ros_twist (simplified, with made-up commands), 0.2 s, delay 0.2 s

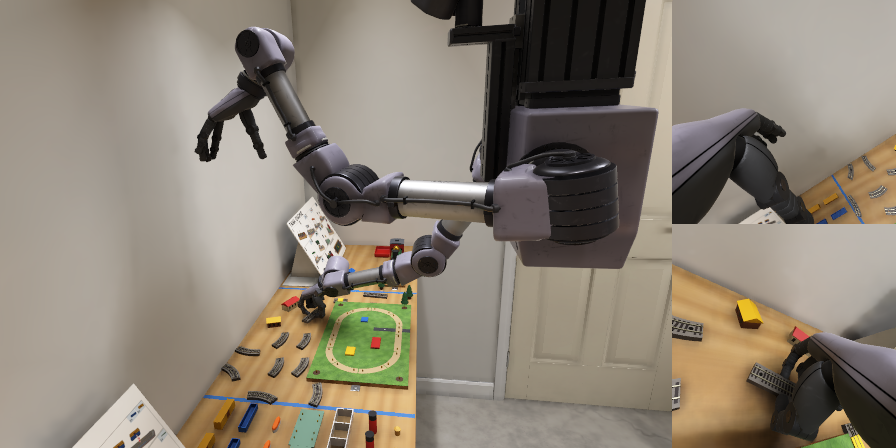R 592 -431 867, 1 -1 -100, 87 -49 1, 11, tips 15 27 108, 22 62 110, 5 44 64, -12 42 57, -28 39 52. L 623 -33 1485, 0 0 -100, -100 0 0, 96, tips 15 12 123, 26 -105 124, 5 -106 125, -16 -106 122, -40 -102 103. Base. Camera 240 815 1606, 19 -93 -30, -98 -18 -5

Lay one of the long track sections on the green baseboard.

right_twist: {linear: {x: -0.126, y: 0.107, z: 0.036}, angular: {x: 0.01, y: 0.00, z: 0.52}}
right_gripper: {position: 0.000}
right_thumb: {thumb_x: 0.000, thumb_y: 0.000, thumb_z: 0.000}
right_index: {index_x: 0.000, index_y: 0.000, index_z: 0.000}
right_middle: {middle_x: 0.000, middle_y: 0.000, middle_z: 0.000}
right_ring: {ring_x: 0.000, ring_y: 0.000, ring_z: 0.000}
right_little: {little_x: 0.000, little_y: 0.000, little_z: 0.000}
left_twist: {linear: {x: 0.000, y: 0.000, z: 0.000}, angular: {x: 0.00, y: 0.00, z: 0.00}}
left_gripper: {position: 0.096}
left_thumb: {thumb_x: 0.000, thumb_y: 0.000, thumb_z: 0.000}
left_index: {index_x: 0.000, index_y: 0.000, index_z: 0.000}
left_middle: {middle_x: 0.000, middle_y: 0.000, middle_z: 0.000}
left_ring: {ring_x: 0.000, ring_y: 0.000, ring_z: 0.000}
left_little: {little_x: 0.000, little_y: 0.000, little_z: 0.000}
cmd_vel: {linear: {x: 0.000, y: 0.000}, angular: {z: 0.00}}
